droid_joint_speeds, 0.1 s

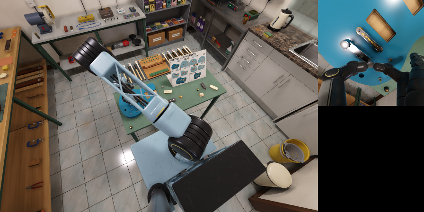R joints -27 68 -20 101 52 23 111, 666 115 77, -3 -2 -100, -79 -61 3, 13, tips 0 -20 158, 30 111 168, 0 16 160, -30 110 168. Torso joints 824. Camera -2 172 1117, 43 -23 -87, -48 -88 0

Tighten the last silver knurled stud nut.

[0.19, -0.06, 0.25, 0.02, -0.42, -0.20, -0.94, 0.90, 0.000, 0.000, 0.000, 0.000, 0.000, 0.000, 0.000, 0.010, 0.000, 0.000, 0.000, 0.000, 0.000]
